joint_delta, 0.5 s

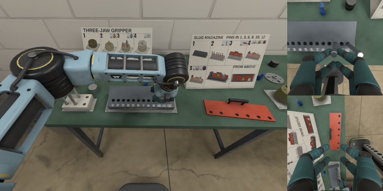R joints 139 68 -116 72 -81 110 8, 458 -502 346, 9 -1 -100, -99 10 -9, 26, tips 19 -21 131, 19 21 131, -19 21 131, -19 -21 131. L joints 96 2 -95 89 -104 85 -2, 468 -80 142, 34 2 -94, -1 -100 -3, 7, tips 19 10 131, 19 -14 131, -19 -4 130, -19 6 130. Torso joints 739. Base. Head 0 50. Camera 131 -3 555, 64 0 -77, 0 -100 0

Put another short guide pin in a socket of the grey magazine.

R500499500499500500500501t500500500i500500500m500500500r500500500 L499499499497499499499517t500511500i500490500m500485501r500512501 B500500500
